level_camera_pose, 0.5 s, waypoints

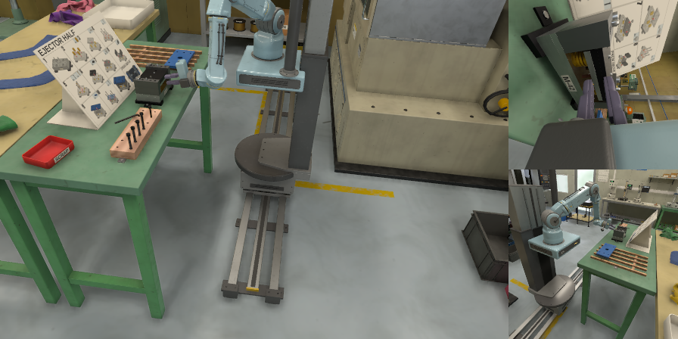R -313 701 1409, -97 21 13, -21 -98 3, 15. Base. Camera 1597, 3 63 78, 100 -4 0
R422675602403521513479402503015 B500500500

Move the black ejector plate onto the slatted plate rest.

R420676602402518513482402503015
